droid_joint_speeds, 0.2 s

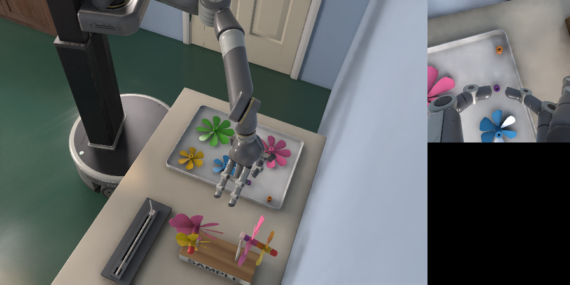R joints 7 94 -79 68 78 73 27, 634 -512 37, 20 -24 -95, -59 -81 8, 24, tips 0 -25 158, 30 125 157, 0 22 160, -30 125 157. Torso joints 784. Camera 546 -1182 1120, -4 59 -80, 99 13 5

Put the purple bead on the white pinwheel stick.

[0.00, 0.02, 0.02, -0.01, 0.02, -0.04, 0.01, 0.84, 0.000, 0.000, 0.000, 0.000, 0.000, 0.000, 0.000, 0.000, 0.000, 0.000, 0.000, 0.000, 0.000]
